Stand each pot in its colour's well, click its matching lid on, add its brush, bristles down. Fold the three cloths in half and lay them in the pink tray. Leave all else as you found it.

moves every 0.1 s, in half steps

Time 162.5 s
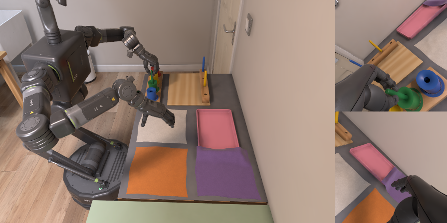C542 R479668421500600500599500512096t515488623i521606624m504606625r487607622l472604602e390630373 L465686542500600502401499514004t515465624i524446626m506445626r490457556l478458551e423658619

L500498500t501496499i499503499m500502499
Lt500501500i500499500m500499500
Lt500501500i500499500m500498500
Lt500502500i500498500m500498500
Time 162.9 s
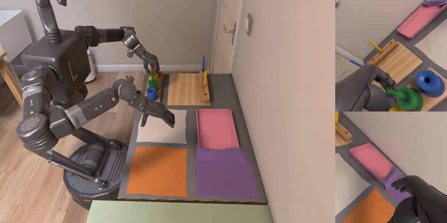C542 R479668421500600500599500512096t515488623i521606624m504606625r487607622l472604602e390630373 L466686542500600502401499514008t515467624i525445626m506444626r490457556l478458551e423658619

Lt500502500i500498500m500498500
Lt500505500i500492500m500493500r500501501l500501501
Lt500510500i499487500m500488500r500500503
Lt500514500i499486500m500485500r500501504l501502505
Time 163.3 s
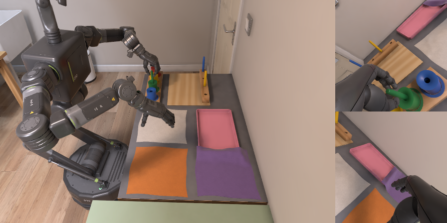C542 R479668421500600500599500512096t515488623i521606624m504606625r487607622l472604602e390630373 L466686542500600502401499514021t515472625i525437626m506436626r490457557l478459552e423658619

Lt500513500i499486500m500487500r500501503l501501503
Lt500506500r500502506l501501506
hold
Lr500502503l500501504
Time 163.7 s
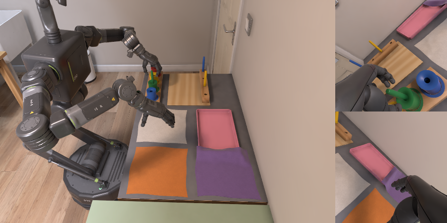C542 R479668421500600500599500512096t515488623i521606624m504606625r487607622l472604602e390630373 L466686542500600502401499514045t515483625i524424626m506424626r490459563l479461557e423658619

Lr500500502
Lr500500501
Lr500500501
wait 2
L498486502
L498470502
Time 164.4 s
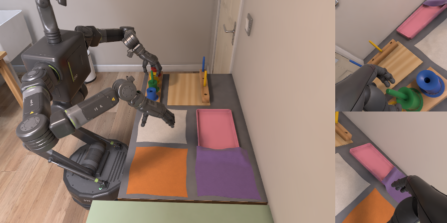C542 R479668421500600500599500512096t515488623i521606624m504606625r487607622l472604602e390630373 L466685542500600502401499514045t515483625i524423626m506423626r490460566l478461560e423657619

L498452500
L502442500
L526448500
L553462499
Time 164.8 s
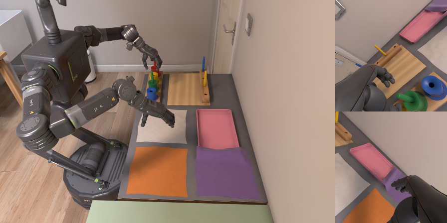C542 R479668421500600500599500512096t515488623i521606624m504606625r487607622l472604602e390630373 L468675542500600502401500514045t515483625i524423626m506423626r490460566l478461560e427654617

L577480499e525490479
L589492498e523494477
L595498497e526500471
L595502497498500498500e527502467
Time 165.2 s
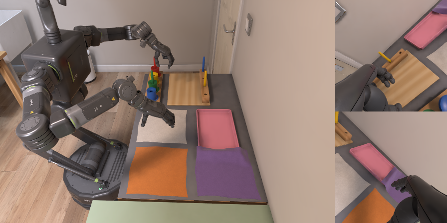C542 R479668421500600500599500512096t515488623i521606624m504606625r487607622l472604602e390629373 L486672541499600502401499514045t515483625i524423626m506423626r490460566l478461560e432652611

L595502497498500498500e529500466
L595498499
L595500499
L595500497498500498500
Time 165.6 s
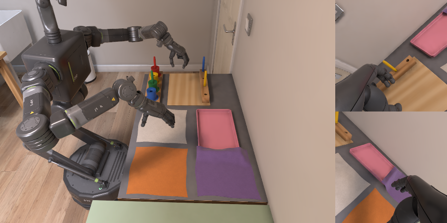C542 R479668421500600500599500512096t515488623i521606624m504606625r487607622l472604602e390630373 L507673541499600501401499514045t515483625i524423626m506423626r490460566l478461560e439652603

L597500497
L595500499498500498500
L593500499
L591502499
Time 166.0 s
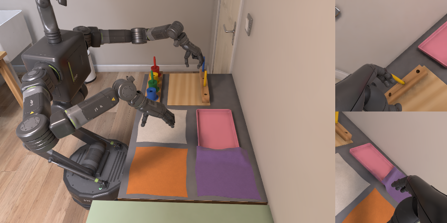C542 R479668421500600500599500512096t515488623i521606624m504606625r487607622l472604602e390630373 L528673540498600500401498514045t515483625i524423626m506423626r490460566l478461560e446649591

L575506496
L559512496
L541512496
L527510498
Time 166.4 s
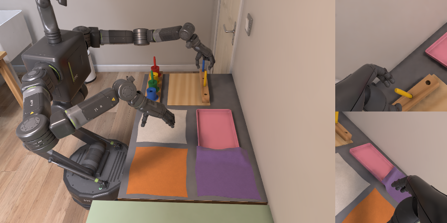C542 R479669421500600500599500512096t515488623i521606624m504606625r487607622l472604602e390630373 L541675539499600500401499514045t515483625i524423626m506423626r490460566l478461560e451646579

hold
hold
hold
L500512502t500499500i500502500m500501500
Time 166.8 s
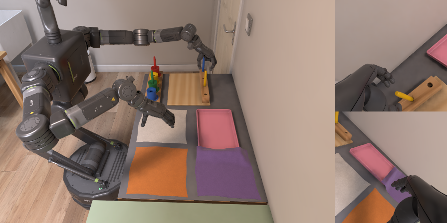C542 R479668421500600500599500512096t515488623i521606624m504606625r487607622l472604602e390630373 L543676539500600500401499514045t515483625i524423626m506423626r490460566l478461560e451646578

L500526502t500497500i500503500m500503500
L500534502498500500500t500495499i500504499m500503499
L499532504t500498500m500503500
L497532504t500498500i500503500m500502500e495512505
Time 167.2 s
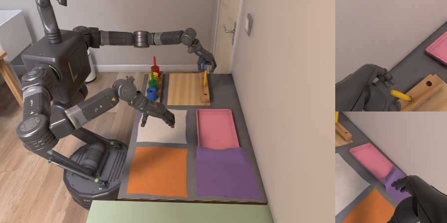C542 R479668421500600500599500512096t515488623i521606624m504606625r487607622l472604602e390630373 L543682539500600500401500514038t515480624i524427625m506426625r490460566l478461560e451649578

L498530502t500494499i500504500m500504499r500500498l501499498
L498518502t500498500i500501500m500501500r500500501l501500500
Lt500501500i500499500m500499500r500500501
Lr500500501l500500501
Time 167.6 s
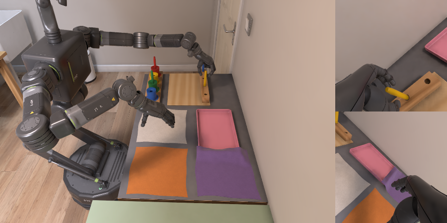C542 R479668421500600500599500512096t515488623i521606624m504606625r487607622l472604602e390630373 L543687539500600500401500514035t515478624i524428625m506428625r490460566l479461559e450651579

hold
Lt500498500i500503500m500503500
Lt500495500i500505500m500505500
Li500505500m500505500
Lt500496500i500505500m500505500
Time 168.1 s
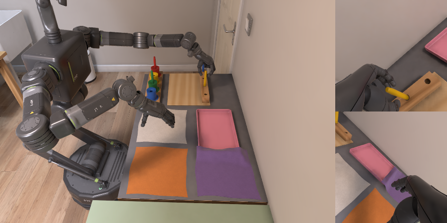C542 R479668421500600500599500512096t515488623i521606624m504606625r487607622l472604602e390630373 L543687539500600500401500514028t515475624i524432625m506432625r490460566l479461560e450651579

Lt500497500i500505500m500505500
Lt500497500i500505500m500505500
Lt500496500i500505500m500505500
Lt500496500i500505500m500505500
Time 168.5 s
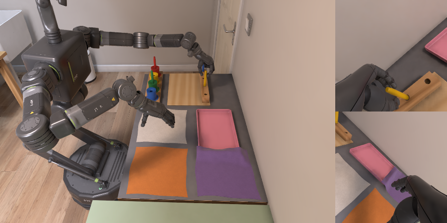C542 R479668421500600500599500512096t515488623i521606624m504606625r487607622l472604602e390630373 L543687539500600500401500514019t515472624i524438625m506437625r490460566l479461560e450651579

Lt500496500i500505500m500505500
Lt499496500i500505500m500505500
Lt499496500i500506500m500505500
Lt500496500i500506500m500505500
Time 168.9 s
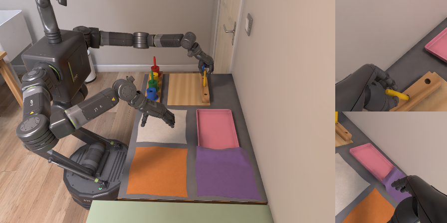C542 R479668421500600500599500512096t515488623i521606624m504606625r487607622l472604602e390630373 L543687539500600500401500514009t515467624i524443626m506443626r490460566l479461560e450651579

Lt500497499i500502499m500501499
Lt501490497i499504498m500503498r500500498l500500498
Lt502483494i498506497m500506496r500500497
Lt502483494i498508497m500508496r500500497l501500497
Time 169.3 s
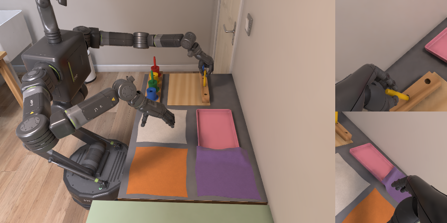C542 R479668421500600500599500512096t515488623i521606624m504606625r487607622l472604602e390630373 L543687539500600500401500514006t515465624i524445626m506444625r490460564l479461558e450651579

Lt502483494i498509496m499509496r500500497
Lm499509496r500500497l501499497
Lr500500497
Lr500500497l500500498
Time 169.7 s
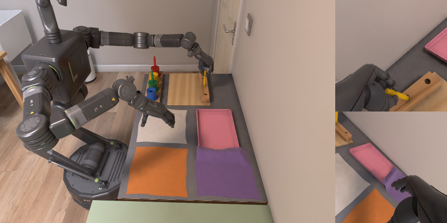C542 R479668421500600500599500512096t515488623i521606624m504606625r487607622l472604602e390630373 L543687539500600500401500514004t515465624i524446625m506445625r490460561l479460555e450651579

Lr500499497l500500498
L498496502
L498488502
L498478502r500499498l500499498
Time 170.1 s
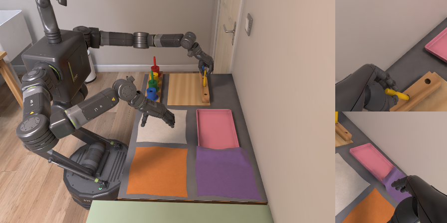C542 R479668421500600500599500512096t515488623i521606624m504606625r487607622l472604602e390630373 L543687539500600500401500514004t515465624i525446625m506445625r490459558l479460553e450651579

L498466502
L498458502
L498452500r499499499l500499499
L498454500
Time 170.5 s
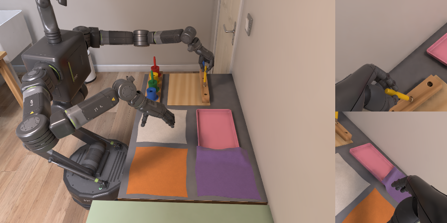C542 R479668421500600500599500512096t515488623i521606624m504606625r487607622l472604602e390630373 L543680539500600500401500514004t515465624i525446625m506445625r490458556l478459551e451647578

L498462502
L498470502
L498482502
hold
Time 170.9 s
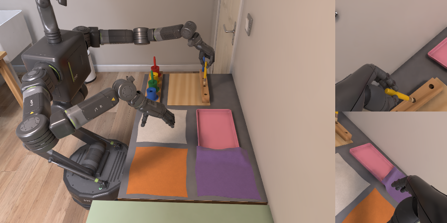C542 R479668421500600500599500512096t515488623i521606624m504606625r487607622l472604602e390630373 L543673539500600500401500514004t515465624i525446625m506445625r490458556l478458551e451644578

hold
L485494506
L470486510
L458478514
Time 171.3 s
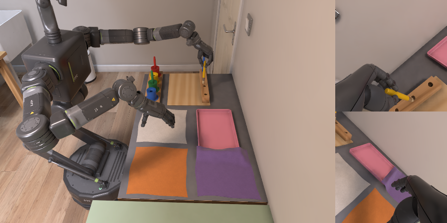C542 R479669421500600500599500512096t515488623i521606624m504606625r487607622l472604602e390630373 L541672540500600500401500514004t515465624i525446625m506445625r490458556l478458551e450645581

L445474517
L428474522500500500500e475506565
L415474529e468506572
L409482532500500500500e461508573
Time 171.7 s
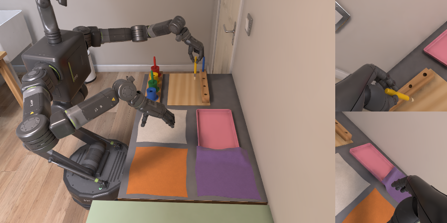C542 R479668421500600500599500512096t515488623i521606624m504606625r487607622l472604602e390630373 L527666544501600500401501514004t515465624i525446625m506445625r490458556l478458551e445647595

L407490531
L405496531502500502500
L405496531
L405496531
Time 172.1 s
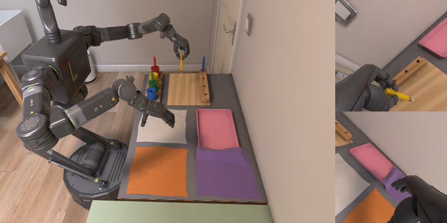C542 R479668421500600500599500512096t515488623i521606624m504606625r487607622l472604602e390630373 L507665551501600501401501514004t515465624i525446625m506445625r490458556l478458551e435649609

L405496531500500500500
L405496531502500500500
L405496531
L407498529e436480556
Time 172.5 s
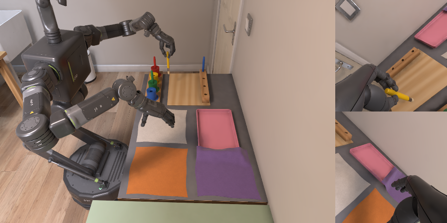C542 R479668421500600500599500512096t515488623i521606624m504606625r487607622l472604602e390630373 L489665557502600502401502513004t515465624i525446625m506445625r490458556l478458551e423648621

L409500528
L420504521
L436510513
L453512506
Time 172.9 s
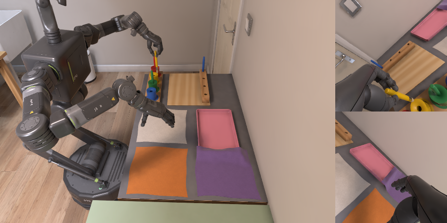C542 R479668421500600500599500512096t515488623i521606624m504606625r487607622l472604602e390630373 L472666562502600502401502513004t515465624i525446625m506445625r490458556l478458551e410644631

L469510502
L484504502
Li497509497r500499500
L498498500502500500500
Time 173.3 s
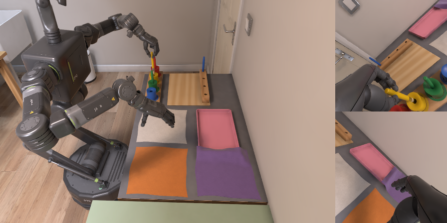C542 R479668421500600500599500512096t515488623i521606624m504606625r487607622l472604602e390630373 L466668562501600502401501514004t515465624i525446625m506445625r490458556l478458551e407643633

L500498500
hold
hold
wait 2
L500498498
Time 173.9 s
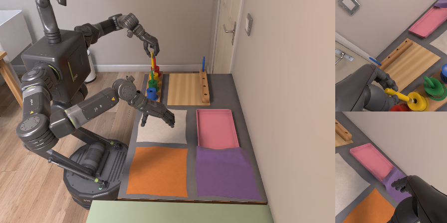C542 R479668421500600500599500512096t515488623i521606624m504606625r487607622l472604602e390630373 L466668562501600502401501514004t515465624i524446626m506445625r490457556l478458551e407643632

hold
hold
hold
L498502498
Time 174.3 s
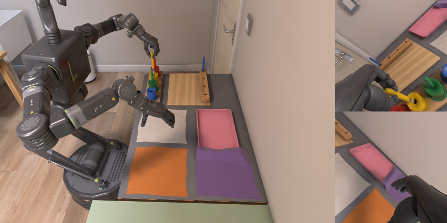C542 R479668421500600500599500512096t515488623i521606624m504606625r487607622l472604602e390630373 L466668562501600502401501514004t515465624i524446626m506445625r490457556l478458551e408643632

L501508496
L501512496
L500514500
L498516502
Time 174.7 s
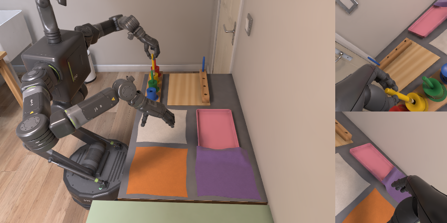C542 R479668421500600500599500512096t515488623i521606624m504606625r487607622l472604602e390630373 L467671562501600502401501514004t515465624i524446626m506445625r490457556l478458551e407644632

L498516500
L498514500
L498516500
L498520502
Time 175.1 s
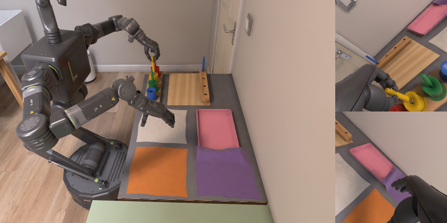C542 R479668421500600500599500512096t515488623i521606624m504606625r487607622l472604602e390630373 L467675562501600502401501514004t515465624i524446626m506445625r490457556l478458551e406644632

L498522500
L498526502
L498528502
L498526502
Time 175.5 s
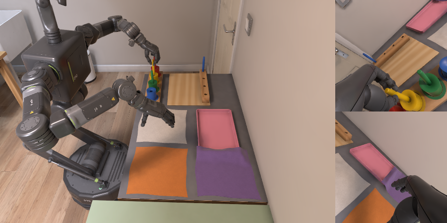C542 R479668421500600500599500512096t515488623i521606624m504606625r487607622l472604602e390630373 L466681562501600502401500514004t515465624i524446626m506445625r490457556l478458551e405645633

L498524500
L498522500
L498520500
L498516500
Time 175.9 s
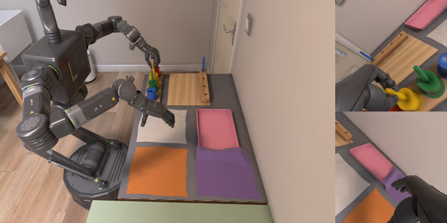C542 R479668421500600500599500512096t515488623i521606624m504606625r487607622l472604602e390630373 L466685562501600502401500514004t515465624i524446626m506445625r490457556l478458551e403646633

L500510500t501485495i497510496
L500504500
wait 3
Lt501492498i499505498m500504498
Lt501500500i501500500m500501500
Lt500501500i500499500m500499500
Lt500501500i499498500m500498500
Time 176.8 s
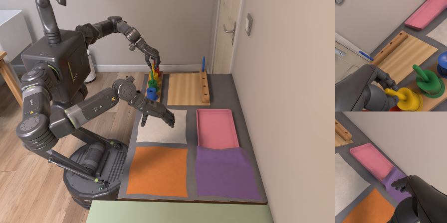C542 R479668421500600500599500512096t515488623i521606624m504606625r487607622l472604602e390630373 L466687562501600502401501514007t515467624i524445626m505445625r490457556l478458551e403647634

Lt500502500i499498500m500497500
Lt500502500i500497500m500497500
Lt500509500i500488500m500490500r500501504l500501503
Lt500513500i500486500m500485500
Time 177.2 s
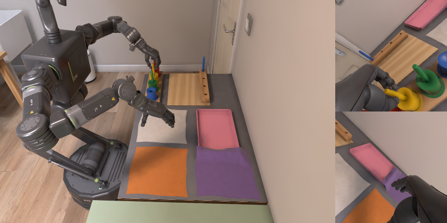C542 R479668421500600500599500512096t515488623i521606624m504606625r487607622l472604602e390630373 L466687562501600502401501514016t515470624i523439626m505439625r490457557l478459551e403647634

Lt500515500i500484500m501484500r500502507l501502506
Lt500508500r500500504l500501503
Lr500499503l500500503
Lr500500502l500500502
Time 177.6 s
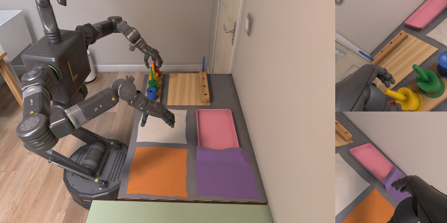C542 R479668421500600500599500512096t515488623i521606624m504606625r487607622l472604602e390630373 L466687562501600502401501514045t515483624i523423626m506424625r490458563l478460557e403647634

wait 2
Lr500501501l501500501
hold
Lr500501501
Lr500500501l500501501
hold
L498490500
L498478500
